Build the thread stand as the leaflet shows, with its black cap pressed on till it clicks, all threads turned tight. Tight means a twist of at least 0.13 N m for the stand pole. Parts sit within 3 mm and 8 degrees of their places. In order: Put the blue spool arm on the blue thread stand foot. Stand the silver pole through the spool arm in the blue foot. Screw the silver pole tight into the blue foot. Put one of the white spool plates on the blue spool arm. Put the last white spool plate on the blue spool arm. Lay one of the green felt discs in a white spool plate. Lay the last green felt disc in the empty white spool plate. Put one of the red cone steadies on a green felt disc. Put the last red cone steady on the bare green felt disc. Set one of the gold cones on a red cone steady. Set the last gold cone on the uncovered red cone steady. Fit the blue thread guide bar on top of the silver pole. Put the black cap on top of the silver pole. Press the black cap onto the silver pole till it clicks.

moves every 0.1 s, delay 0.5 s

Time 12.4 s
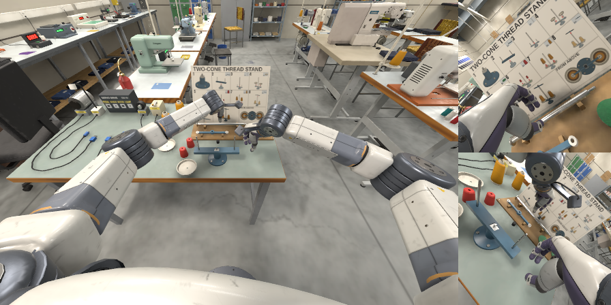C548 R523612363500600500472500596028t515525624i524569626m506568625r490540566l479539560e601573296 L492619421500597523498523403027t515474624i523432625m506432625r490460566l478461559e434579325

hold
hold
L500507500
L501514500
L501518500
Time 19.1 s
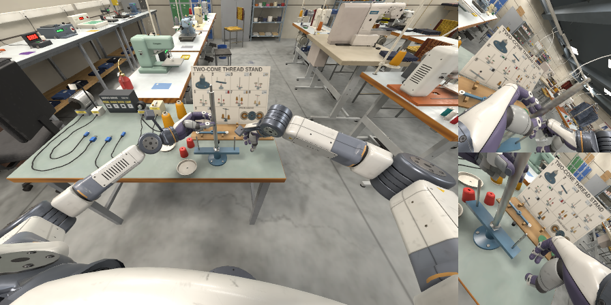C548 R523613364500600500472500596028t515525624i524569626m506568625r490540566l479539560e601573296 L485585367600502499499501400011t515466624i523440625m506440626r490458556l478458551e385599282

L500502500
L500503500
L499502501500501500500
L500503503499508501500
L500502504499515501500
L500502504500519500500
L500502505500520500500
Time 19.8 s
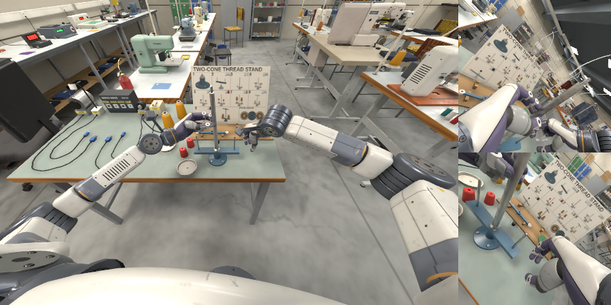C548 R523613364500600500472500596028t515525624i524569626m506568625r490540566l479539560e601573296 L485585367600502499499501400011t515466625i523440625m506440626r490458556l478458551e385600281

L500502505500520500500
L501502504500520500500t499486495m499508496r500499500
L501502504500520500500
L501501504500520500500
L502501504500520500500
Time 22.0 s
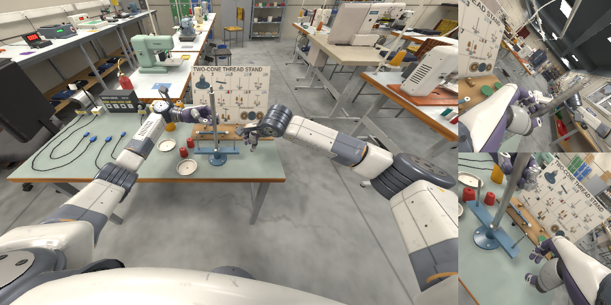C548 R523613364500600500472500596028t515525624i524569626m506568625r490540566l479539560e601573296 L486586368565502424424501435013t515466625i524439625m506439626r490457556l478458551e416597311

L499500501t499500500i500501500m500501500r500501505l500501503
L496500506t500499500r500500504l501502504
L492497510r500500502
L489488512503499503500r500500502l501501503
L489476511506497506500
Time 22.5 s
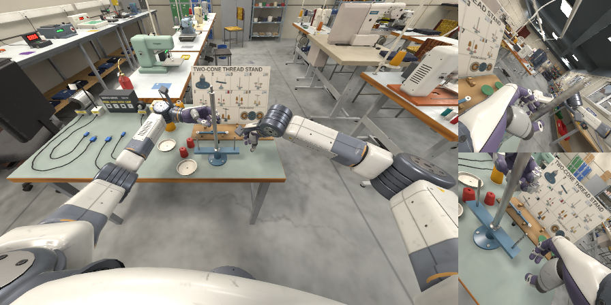C548 R523613364500600500472500596028t515525624i524569626m506568625r490540566l479539560e601573296 L486586368565502424424501435028t515475625i524432626m506431625r490459560l478459554e416597311

L491462508510495509500r500500501e482476506
L495453504512494511500
L497450501513494513500
L500452500513494513500
L502456498512493514500
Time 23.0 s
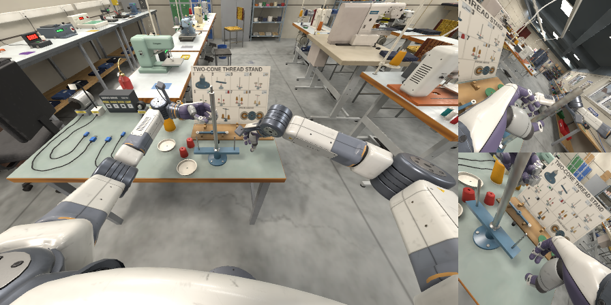C548 R523613364500600500472500596028t515525624i524569626m506568625r490540566l479539560e601573296 L482581373566508425425500434026t515474625i524432625m506433625r490459565l479461559e416592314

L504460496512493514500
L505464493512494514500
L507469492511494514500
L508477491510493514500
L507482491511493514500e492477500
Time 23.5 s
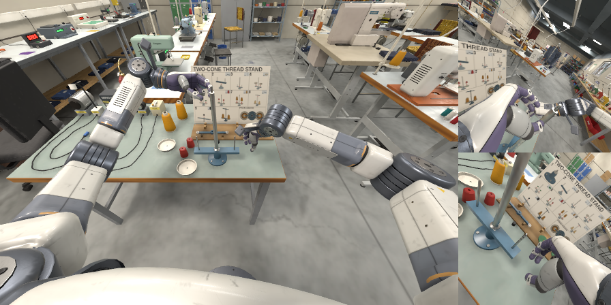C548 R523612364500600500472500596028t515525624i524569626m506568625r490540566l479539560e601573296 L481558374568539438433500426026t515474625i524432625m506433625r490459566l479461559e407577317

L506488492510493515500e493476500
L505493493510493515500
L504496495509493515500
L504497496509494516500
L504498497509494516500
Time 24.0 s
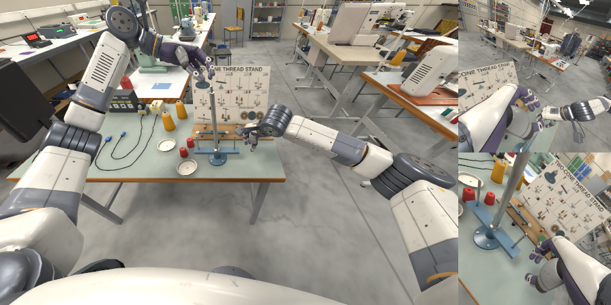C548 R523612364500600500472500596028t515525624i524569626m506568625r490540566l479539560e601573296 L484544371561567457442501418026t515474625i524432625m506433625r490459566l479461559e403564319

L504499497508494516500
L503500497508493517500
L504501497508493517500
L505503496507494517500
L506506495506494517500
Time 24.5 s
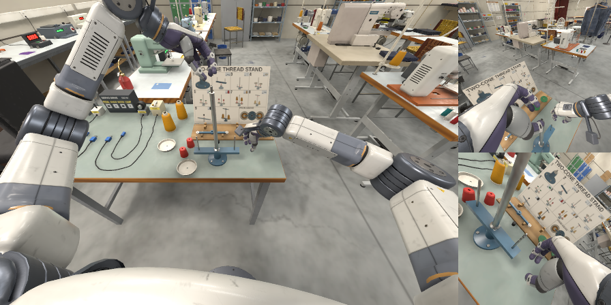C548 R523613364500600500472500596028t515525624i524569626m506568625r490540566l479539560e601573296 L485543369545586475451500413026t515474625i524432625m506433625r490459566l479461559e402556319

L506510496506493517500
L505515496506494516500
L503523498504496511500
L501528499
L499527500
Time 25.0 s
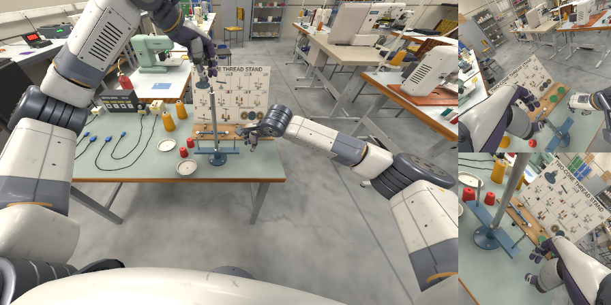C548 R523613364500600500472500596028t515525624i524569626m506568625r490540566l479539560e601573296 L487544368516599494463500407026t515474625i524432625m506433625r490459566l479461559e407545322

L499520501
L500513500
L500507500500497500500t500499500
L500503500500480500500t500494499i499503500m500502500l500499500e509494504
L501501500499462500500t500499500i500501500m500499500e518479507
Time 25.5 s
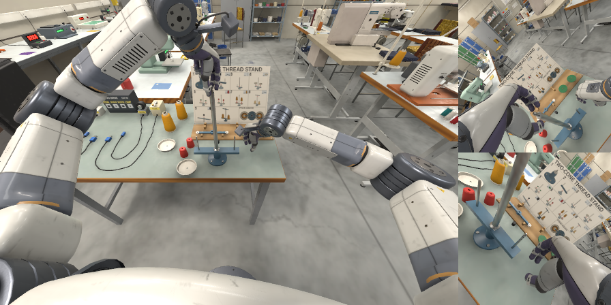C548 R523613364500600500472500596028t515525624i524569626m506568625r490540566l479539560e601573296 L487556367500600500469500405026t515474625i524432625m506433625r490459566l479461559e409547323

L502500500500452500500t500494498i500503499m500503499e524461506
L501499500500449501500t500502500i501500500m500501500e528449503
L500499500500450500500e532446499
L500499500500450500500t500503501i500499501m500499501e536448496
L499500500500449500500e541452493
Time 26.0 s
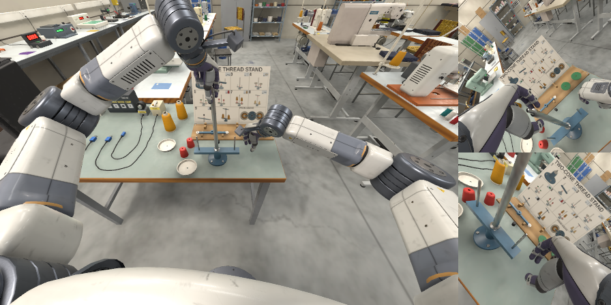C548 R523613364500600500472500596028t515525624i524569626m506568625r490540566l479539560e601573296 L487560367500600499496499400022t515471624i523434625m506434625r490459566l479461559e412545324

L500499500500449501500e544458491
L500499500500450501500e546463488
L500500501500450500500t500494500i500507500m500505500e548468487
L500500501500449500500e549476486
L500500500500453500500t500495500i500507499m500506500e547484487
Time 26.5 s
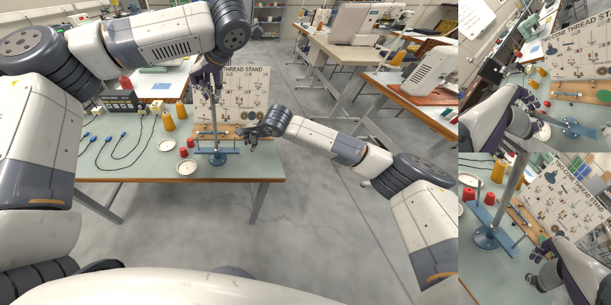C548 R523613364500600500472500596028t515525624i524569626m506568625r490540566l479539560e601573296 L487560367500600499577499437023t515472624i524434626m506434625r490459566l479461559e429519323

L500500500500470500500t500501500i500507499m500506500e531492491
Lt500501500i500506500m500506500
Li500505500m500501499
Lt501494499i499501499m500503498
L501501500t501488497i499502498m500504497r500500497l500500498
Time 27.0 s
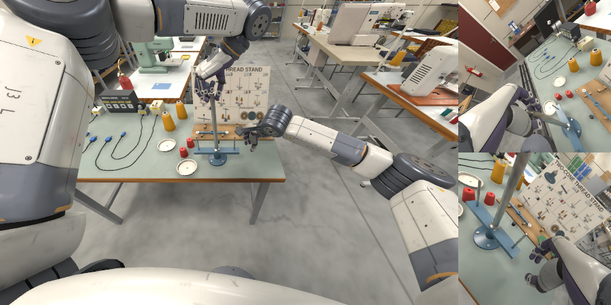C548 R523613364500600500472500596028t515525624i524569626m506568625r490540566l479539560e601573296 L487560367500600500598500522013t515468625i524441626m506439626r490459566l479461559e454504316

L501500500500500500500t501487496i499502498m500505498
L500500500500504500500i499504499m499506498r500500497l501500497
L499500500500522500500i499505498r500500497
L499500500500543500500m499507497l501499498
L499500499500554500500t500490497r500500497l500500498
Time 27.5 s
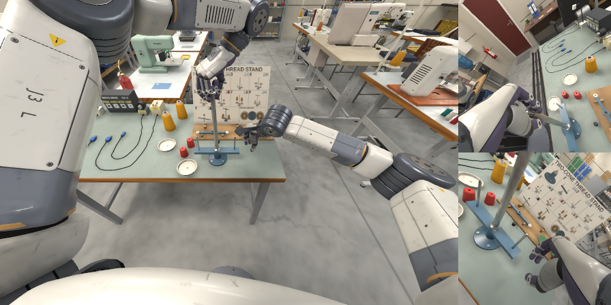C548 R523612364500600500472500596028t515525624i524569626m506568625r490540566l479539560e601573296 L487560367500600500595500531009t515467624i524445625m506442625r490459565l479461559e457503315

L499500499500556500500t499489497l500500498e456488491
L499500500500556500500t499487496r500500497l500500498
L499500500500555499500t498485495i498506498l500499498
L499499500500555499500m500506498r500499498l500499498e446502490
L499500500501555500500
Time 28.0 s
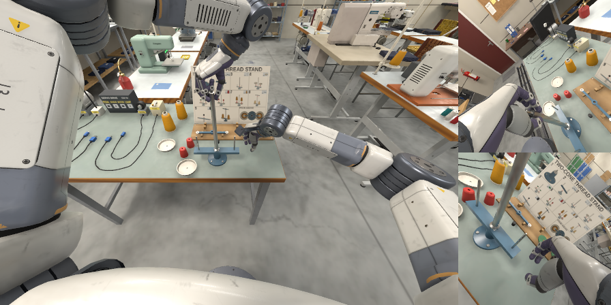C548 R523612364500600500472500596028t515525624i524569626m506568625r490540566l479539560e601573296 L487560367500600500598500480007t516467624i524446625m505443625r490459560l479460555e448498312

L498500500501556500500t497485495r499499499l500499499
L498500500500555499500e447525494
L498500501500553499500
L498500501500551500500r500499499
L498500502500550500500
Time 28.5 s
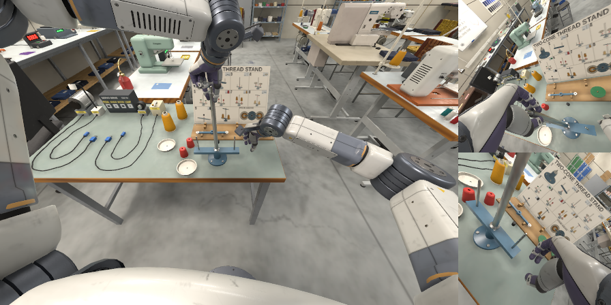C548 R523612364500600500472500596028t515525624i524569626m506568625r490540566l479539560e601573296 L488560367500600499544500410007t517466624i524445625m505443625r491459557l479459552e427497309

L498500502499549499500
L497500502499548499500
L498500502499548499500t496486495m500507496r500499500
L498500503499549499500
L498500503499551499500e523520522
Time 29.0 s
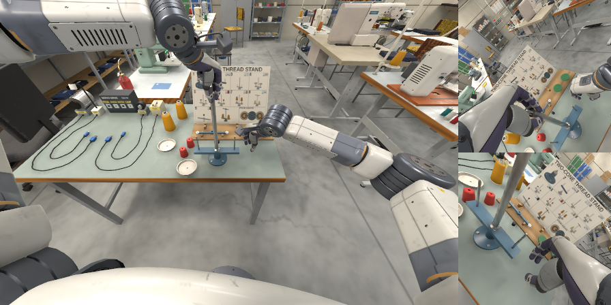C548 R523612364500600500472500596028t515525624i524569626m506568625r490540566l479539560e601573296 L488560367499600500443500418007t516466624i524445625m505443625r490458556l478458551e401513308

L499500503499555500500
L499499503499556500500
L499500503499556500500e552506524
L500500502499555500500t495487496i498508497
L500500502499550500500t497492497i499506498m500506498
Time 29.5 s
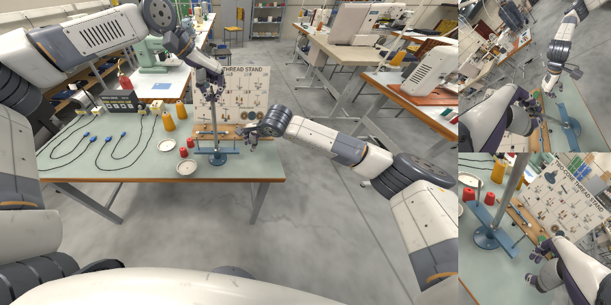C548 R523612364500600500472500596028t515525624i524569626m506568625r490540566l479539560e601573296 L487560367499600501400500494007t516465624i524445625m505443625r490457556l478458551e403528316

L501500502499531500500t500498499i500501499m500502499
L501500501499507500500t501502500i500498500m500499500
L500500501499477501500t501504500i499497500m500497500e478497494
L499500501499455500500t500505500i500493500m500495500r500500501l500500501
L499500500499445500500t500505500i499493499r500502503l500501501
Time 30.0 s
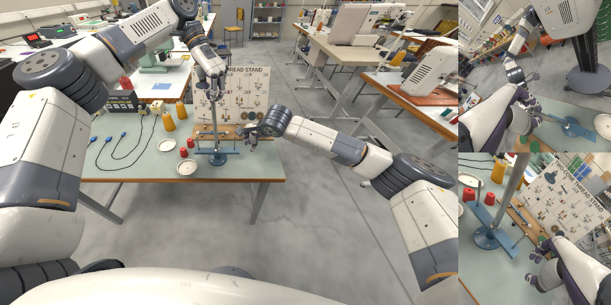C548 R523613364500600500472500596028t515525624i524569626m506568625r490540566l479539560e601573296 L487560367500600501439499579007t515465624i524444625m505441626r490457556l478458551e428532327

L499500499499443499500t499502500r500501503l501502505e446493477
L500500499500442499500i500499500m501499500r500502506l500501503
L500499499500444499500l500501502
L501499499500447499500r500500504l501502503e474478476
L500500500500449499500r500500502e484469477
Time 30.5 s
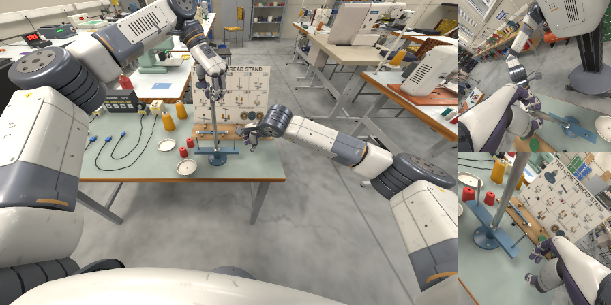C548 R523613364500600500472500596028t515525624i524569626m506568625r490540566l479539560e601573296 L487560367499600501412499548019t516470624i524436625m506437626r490458557l478459552e417531323

L500500500500451499500r500500502
L500500500500453499500l500500501e504468485
L501500500500452499500r500500501
L501500500500451500500l500499501
L501500500500450500500e533467498
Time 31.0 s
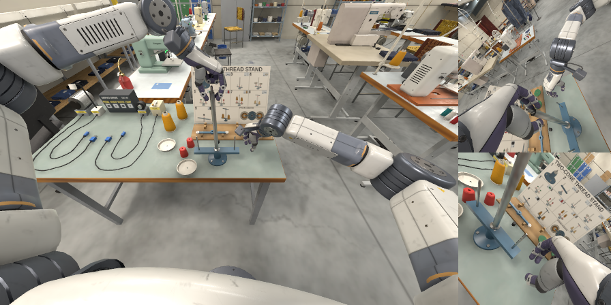C548 R523613364500600500472500596028t515525624i524569626m506568625r490540566l479539560e601573296 L487560367499600500412499453020t515471624i524435625m507436626r490459564l479462557e399521311

L500500501500447500500l500499501
L500499501500444500500e551471503
L501500501499443500500
L501500500499443500500e559485508
L501501500499442500500
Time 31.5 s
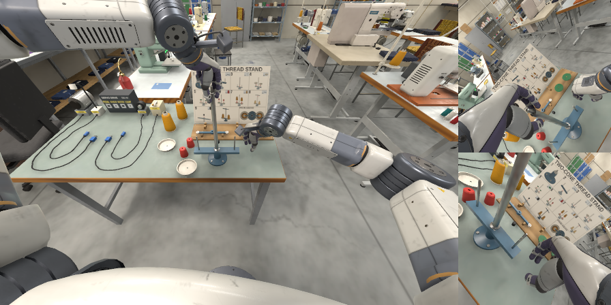C548 R523612364500600500472500596028t515525624i524569626m506568625r490540566l479539560e601573296 L487560367500600500479500402020t515471624i524435625m507436626r490459566l479461559e407504306

L501500500500443501500t500496500i500505500m500506499
L501501499499443501500t500501500
L501501499499443500500i500505500m500505500
L501502500499444499500i500505500m500504500
R500500500 L501501499499451499500i500505500m500504500e532518510
